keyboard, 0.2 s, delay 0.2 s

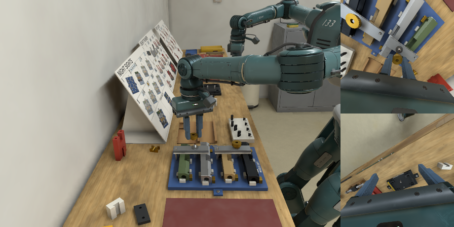R 295 387 1364, 0 100 0, -35 0 -93, 110. L 46 423 790, 0 100 0, -96 0 -28, 25. Base. Camera 510, -2 41 91, 100 6 0

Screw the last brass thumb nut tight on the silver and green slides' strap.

L> s1 x25
